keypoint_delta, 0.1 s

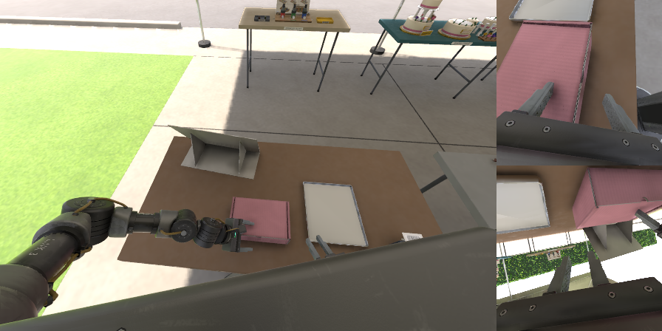R 227 660 156, -24 38 90, -97 0 -26, 29. L 6 753 197, 66 74 13, -8 25 -96, 84. Base. Head -10 54. Camera 1615, 0 81 59, 100 0 0

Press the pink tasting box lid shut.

R500500500 L500501501498500503498503494 B500500500 E501500
